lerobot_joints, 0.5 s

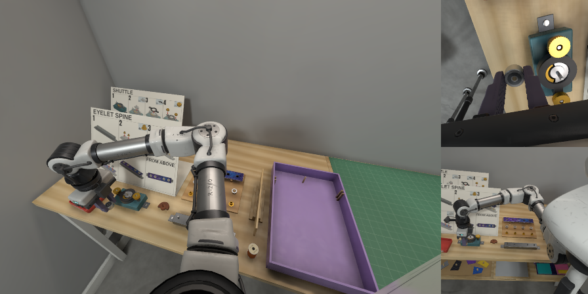R joints 24 97 -91 108 -85 86 28, 662 238 71, 1 0 -100, 82 -57 1, 25. Torso joints 590. Base. Camera 250 -28 590, 71 -25 -65, -33 -94 0
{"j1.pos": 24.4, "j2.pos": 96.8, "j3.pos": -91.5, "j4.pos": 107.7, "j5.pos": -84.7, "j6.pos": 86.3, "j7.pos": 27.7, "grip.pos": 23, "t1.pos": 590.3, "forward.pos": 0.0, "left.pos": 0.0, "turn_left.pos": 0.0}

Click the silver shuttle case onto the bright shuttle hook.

{"j1.pos": 30.2, "j2.pos": 97.5, "j3.pos": -90.3, "j4.pos": 104.6, "j5.pos": -83.4, "j6.pos": 87.6, "j7.pos": 19.0, "grip.pos": 0, "t1.pos": 590.3, "forward.pos": 0.0, "left.pos": -0.1, "turn_left.pos": 0.0}
